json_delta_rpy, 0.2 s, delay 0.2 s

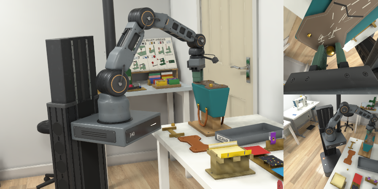R 250 454 240, 1 1 -100, 11 -99 -1, 25. Base. Camera 1114 -1377 543, -54 82 -18, 84 54 -6

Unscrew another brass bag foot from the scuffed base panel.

{"arm": {"rotation": {"roll": 0.4, "pitch": 0.3, "yaw": -25.3}}}
